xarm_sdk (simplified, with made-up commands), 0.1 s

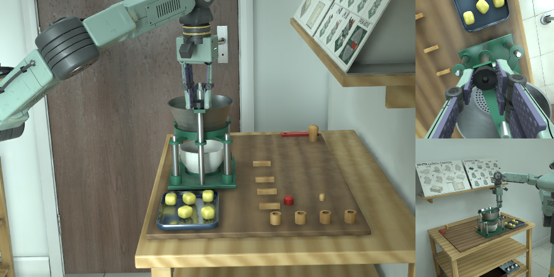R 691 60 232, 0 0 -100, -95 33 0, 27. Base. Camera 741 -1438 589, -2 96 -29, 100 1 -3
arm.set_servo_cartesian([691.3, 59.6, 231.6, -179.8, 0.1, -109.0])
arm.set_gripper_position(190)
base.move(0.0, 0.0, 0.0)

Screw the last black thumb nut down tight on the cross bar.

arm.set_servo_cartesian([690.3, 59.5, 231.6, -179.8, 0.1, -108.9])
arm.set_gripper_position(299)
